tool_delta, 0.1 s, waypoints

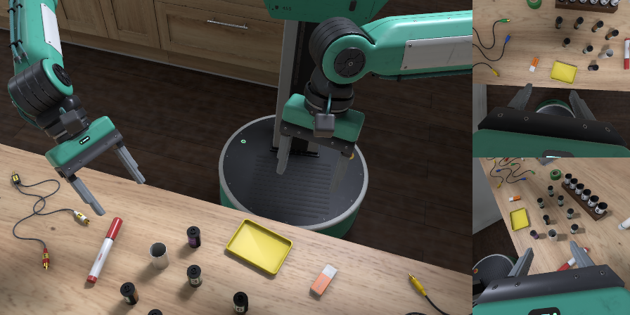R -202 598 426, 50 75 -43, -66 1 -75, 76. L 116 540 421, -11 96 -24, -91 1 42, 78. Camera 749, 0 76 65, 100 0 0

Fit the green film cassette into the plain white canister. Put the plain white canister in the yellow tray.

R500510531508502489489 L537546542497510507486
